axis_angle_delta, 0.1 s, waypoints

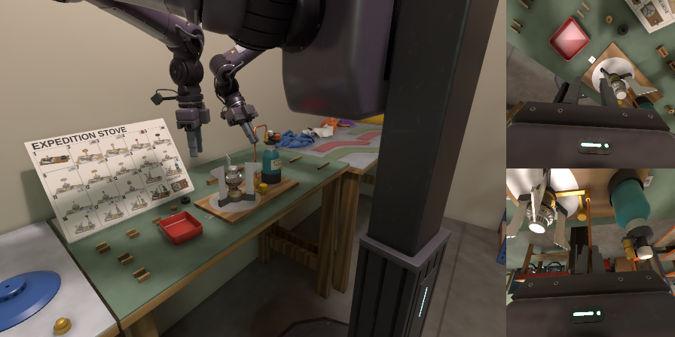R 413 -14 201, -56 -10 -82, 18 -98 -1, 5. L 374 223 222, 0 0 -100, 72 -69 0, 33. Base. Camera -279 519 434, 74 -56 -36, -61 -79 -4

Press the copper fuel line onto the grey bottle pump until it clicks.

right rotation: 0.19 -0.98 0.02 0.4; gripper: 2.2
left position: 0.1 0.0 0.0; rotation: 0.20 0.24 -0.95 0.9
base: 0.0 0.0 0.0
